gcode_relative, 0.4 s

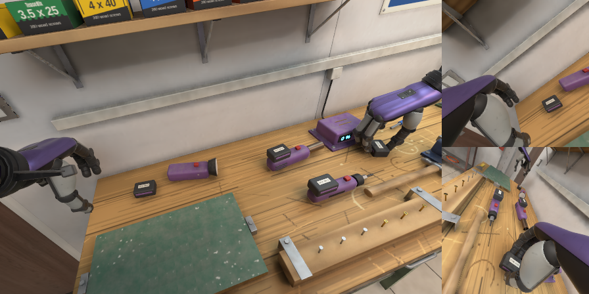R 651 -542 31, 0 0 -100, 42 91 0, 51, tips 27 42 218, 41 120 220, 11 120 219, -17 70 116, -37 68 105. L 738 474 153, 18 0 -98, -98 0 -18, 101, tips 26 -18 218, 41 -145 219, 11 -145 219, -17 -70 115, -37 -68 104. Camera 238 178 585, 75 -18 -63, -30 -95 -10

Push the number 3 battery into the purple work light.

T1 G91 G1 X0.5 Y0.3 Z17.2 A0.0 B0.0 C0.0 S31.4
T1 M100 (thumb) 3.2 31.5 -9.2
T1 M100 (index) -1.9 -19.2 -4.3
T1 M100 (middle) -0.7 -19.1 -6.1
T1 M100 (ring) 0.2 -0.7 -6.3
T1 M100 (little) 1.0 1.2 -6.3
T2 G91 G1 X0.0 Y0.0 Z0.0 A0.0 B0.0 C0.0 S100.3
